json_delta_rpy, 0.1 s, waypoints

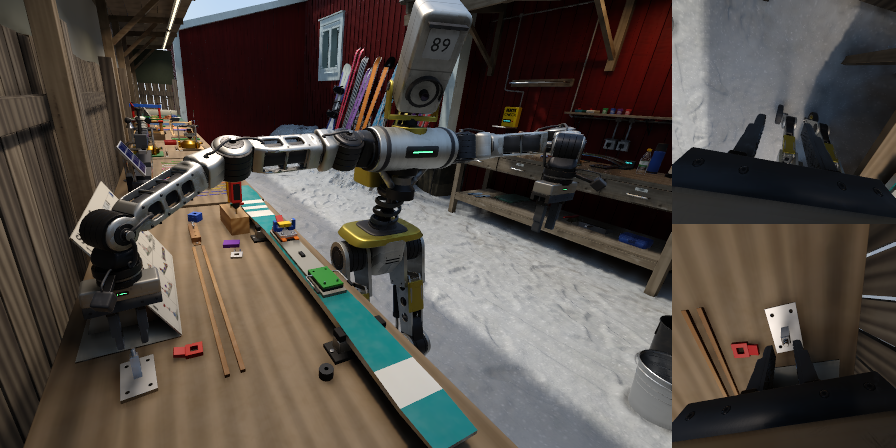R 243 -741 95, 0 0 -100, 8 -100 0, 26. L 370 222 234, 0 0 -100, 0 -100 0, 50. Base. Camera 819 -655 515, -82 45 -36, 46 88 6

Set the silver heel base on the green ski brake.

{"right": {"position": {"x": -0.6, "y": -2.6, "z": -24.1}, "rotation": {"roll": -0.2, "pitch": 0.0, "yaw": 0.1}, "grip": 0.24}, "base": {"forward": -1.1, "left": 0.0, "turn_left": 0.0}}
